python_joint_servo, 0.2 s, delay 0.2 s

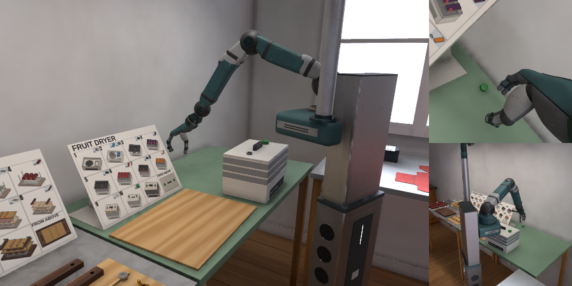R joints -33 58 92 -7 0, 586 360 123, 2 1 -100, 84 55 2, 59, tips 15 10 124, 24 84 125, 6 84 125. Torso joints 832. Base. Camera -682 1069 548, 78 -57 -26, -58 -81 2
arm.servo_j([-0.576, 1.008, 1.597, -0.127, -0.003])
arm.gripper.move(0.059)
arm.move_thumb(0.015, 0.010, 0.124)
arm.move_index(0.024, 0.084, 0.125)
arm.move_middle(0.006, 0.084, 0.125)
torso.move(0.832)
base.move(0.000, 0.000, 0.000)

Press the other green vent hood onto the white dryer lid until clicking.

arm.servo_j([-0.604, 1.264, 1.185, 0.022, -0.005])
